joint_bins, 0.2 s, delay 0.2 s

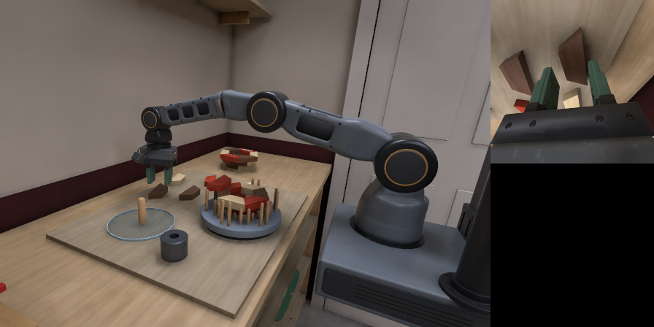R joints -2 69 36 0 75 73, 698 26 64, -1 0 -100, 95 32 -1, 43. Torso joints 526. Base. Camera 149 664 373, 37 -88 -29, -91 -40 7

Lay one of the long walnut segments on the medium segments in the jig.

128 128 128 128 128 128 116 128 128 128 128
